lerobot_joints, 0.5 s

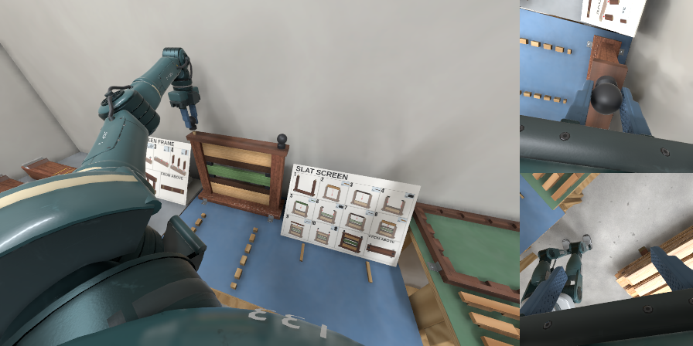R joints -2 119 26 91 -58 110 -166, 349 -443 545, 0 0 -100, 0 -100 0, 110. L joints 103 67 -80 32 -107 106 -103, 407 694 388, 0 0 -100, 91 41 0, 34. Torso joints 448. Base. Head 42 38. Camera 94 58 649, 59 53 -61, 67 -75 0
{"right_j1.pos": -2.4, "right_j2.pos": 119.1, "right_j3.pos": 26.4, "right_j4.pos": 91.0, "right_j5.pos": -58.4, "right_j6.pos": 109.9, "right_j7.pos": -165.7, "right_grip.pos": 100, "left_j1.pos": 103.2, "left_j2.pos": 66.8, "left_j3.pos": -79.7, "left_j4.pos": 32.1, "left_j5.pos": -106.6, "left_j6.pos": 106.2, "left_j7.pos": -102.6, "left_grip.pos": 31, "t1.pos": 447.8, "forward.pos": 0.0, "left.pos": 0.0, "turn_left.pos": 0.0, "pan.pos": 41.7, "tilt.pos": 37.8}

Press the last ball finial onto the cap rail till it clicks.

{"right_j1.pos": -2.4, "right_j2.pos": 119.1, "right_j3.pos": 26.4, "right_j4.pos": 91.0, "right_j5.pos": -58.4, "right_j6.pos": 109.9, "right_j7.pos": -165.7, "right_grip.pos": 100, "left_j1.pos": 100.2, "left_j2.pos": 68.3, "left_j3.pos": -79.3, "left_j4.pos": 34.8, "left_j5.pos": -104.7, "left_j6.pos": 104.6, "left_j7.pos": -101.0, "left_grip.pos": 0, "t1.pos": 447.8, "forward.pos": -0.1, "left.pos": 0.1, "turn_left.pos": 0.0, "pan.pos": 41.6, "tilt.pos": 37.8}
